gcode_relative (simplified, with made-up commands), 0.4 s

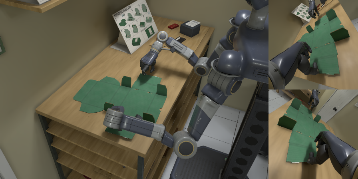R 520 -92 875, 5 18 -98, 24 95 18, 27, tips 17 19 106, 16 77 107, 6 44 74, -10 40 66, -21 39 60. L 484 329 876, 8 -17 -98, -41 89 -19, 26, tips 18 -19 106, 16 -77 107, 6 -44 74, -10 -40 66, -21 -39 60. Base. Camera 71 1046 1762, 33 -70 -64, -90 -43 0

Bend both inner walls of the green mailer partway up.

T1 G91 G1 X3.4 Y-23.2 Z-41.8 A0.4 B-0.1 C0.0 S28.5
T1 M100 (thumb) -0.9 -1.1 1.2
T2 G91 G1 X-0.2 Y23.3 Z-41.6 A-0.4 B-0.2 C-0.1 S28.4
T2 M100 (thumb) -1.3 1.6 0.8
